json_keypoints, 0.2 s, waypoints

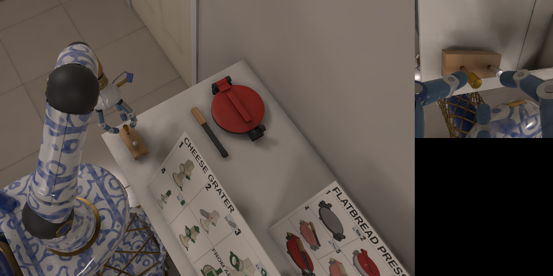R 331 194 111, 7 -50 -86, -38 -81 44, 44, tips 0 -30 147, 26 15 147, -26 15 146. Base. Camera 251 -328 1162, 23 30 -92, 83 -56 3
{"arm": {"points": [322.6, 253.7, 214.6, 343.0, 219.7, 96.9, 318.7, 167.7, 125.1], "thumb": [0.0, -30.2, 146.5], "index": [26.0, 14.8, 146.6], "middle": [-25.9, 14.6, 146.2]}, "base": [0.0, 0.0, 0.000]}

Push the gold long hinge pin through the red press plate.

{"arm": {"points": [322.5, 253.6, 195.4, 341.6, 216.2, 79.8, 320.7, 172.3, 103.2], "thumb": [0.0, -25.2, 146.5], "index": [21.0, 12.8, 146.7], "middle": [-21.9, 12.6, 146.2]}, "base": [0.0, -0.4, 0.000]}
